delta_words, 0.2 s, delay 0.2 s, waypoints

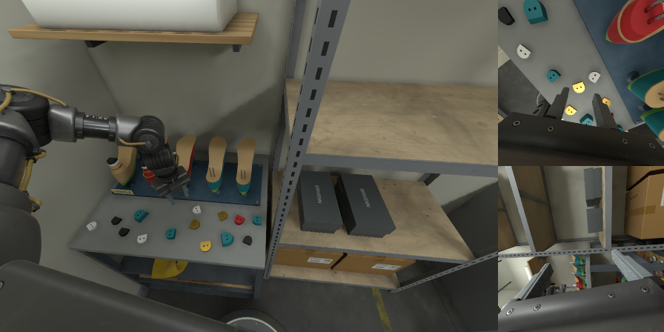R 215 774 -106, 14 -10 98, 14 99 8, 110. L -260 595 400, 1 100 0, 76 0 65, 44. Base. Camera 748, 0 73 69, 100 0 0

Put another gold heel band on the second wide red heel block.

R left 1 tipaway 0 L right 20 down 40 near 30 ccw 19 open 11
